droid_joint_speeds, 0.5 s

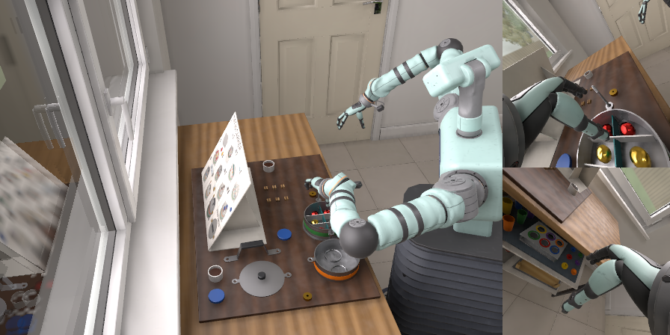R joints 46 112 -69 112 109 -20 0, 430 -463 867, 0 0 -100, 97 25 0, 81, tips 13 -10 103, 18 89 104, 3 90 105. L joints 84 67 -83 127 50 -43 82, 468 60 913, 8 -28 -96, -77 59 -24, 78, tips 13 5 105, 17 -85 106, 3 -87 106. Torso joints 204. Base. Camera 280 1259 1954, 26 -75 -61, -95 -30 -4

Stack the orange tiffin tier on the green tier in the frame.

[0.00, 0.00, 0.00, 0.00, 0.00, 0.00, 0.00, 0.00, 0.000, 0.000, 0.000, 0.000, 0.000, 0.000, 0.000, 0.000, 0.000, 0.28, 0.35, -0.06, 0.17, 0.45, 0.03, -0.25, 0.54, -0.001, -0.032, 0.001, 0.002, 0.028, 0.001, 0.000, 0.033, 0.000, 0.000, 0.000, 0.000, 0.000]
